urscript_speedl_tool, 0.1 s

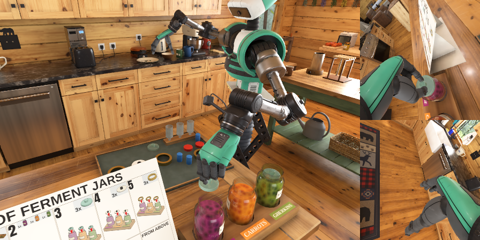R -99 275 1424, 0 100 0, -100 0 5, 96, tips 15 -12 123, 21 106 124, 4 106 125, -13 107 122, -28 104 102. L 79 413 473, 0 100 1, 71 -1 70, 5, tips 15 -32 124, 16 -59 125, 7 -45 63, -10 -43 56, -22 -42 51. Base. Camera 1547, 0 46 89, 100 -1 0

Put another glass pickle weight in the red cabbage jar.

speedl(in_tool([0.000, 0.000, 0.000, 0.00, 0.00, 0.00]), a=5) # right
rq_move(0) # right
set_thumb([0.000, 0.000, 0.000]) # right
set_index([0.000, 0.000, 0.000]) # right
set_middle([0.000, 0.000, 0.000]) # right
set_ring([0.000, 0.000, 0.000]) # right
set_little([0.000, 0.000, 0.000]) # right
speedl(in_tool([-0.035, -0.021, 0.067, 0.01, 0.01, -0.13]), a=5) # left
rq_move(255) # left
set_thumb([0.000, 0.000, 0.000]) # left
set_index([0.000, 0.000, 0.000]) # left
set_middle([0.000, 0.000, 0.000]) # left
set_ring([0.000, 0.000, 0.000]) # left
set_little([0.000, 0.000, 0.000]) # left
set_base([0.000, 0.000, 0.00])
